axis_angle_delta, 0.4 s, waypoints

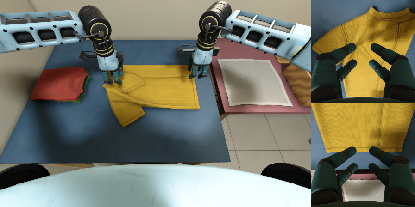R 506 -164 862, 1 0 -100, 100 0 1, 22, tips 19 -20 131, 19 19 131, -19 19 131, -19 -19 131. L 475 158 867, 1 0 -100, 100 0 1, 25, tips 19 21 131, 19 -20 131, -19 -20 131, -19 20 131. Base. Head 0 62. Camera 119 0 1308, 47 0 -88, 0 -100 0

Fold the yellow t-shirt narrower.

right position: -10.3 0.0 -4.3; rotation: -0.03 1.00 -0.05 0.5; gripper: 2.3; thumb: 0.0 0.0 0.0; index: 0.0 0.1 0.0; middle: 0.0 0.1 0.0; ring: 0.0 -0.1 0.0
left position: -13.8 -4.1 -4.9; rotation: -0.23 0.97 -0.03 0.6; gripper: 2.5; thumb: 0.0 0.0 0.0; index: 0.0 0.0 0.0; middle: 0.0 0.0 0.0; ring: 0.0 0.0 0.0
base: 0.0 0.0 0.0
